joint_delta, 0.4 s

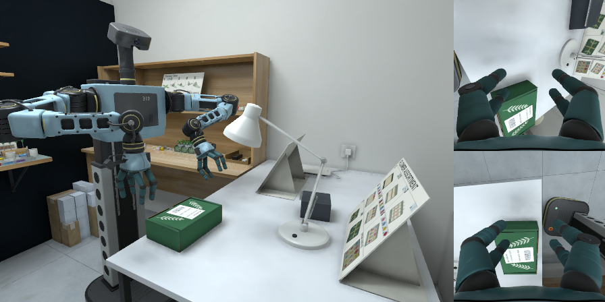R joints 75 56 -81 115 81 -90 -129, 426 -203 925, 0 0 -100, -99 -12 0, 70, tips 18 -43 131, 19 43 131, -19 43 131, -19 -43 131. L joints 90 57 -117 143 32 -81 -75, 397 176 905, 57 7 -82, 81 10 58, 70, tips 18 43 131, 19 -43 131, -19 -43 131, -19 43 131. Torso joints 702. Base. Camera 1084 -568 1212, -63 75 -21, 77 64 1

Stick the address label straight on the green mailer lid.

done
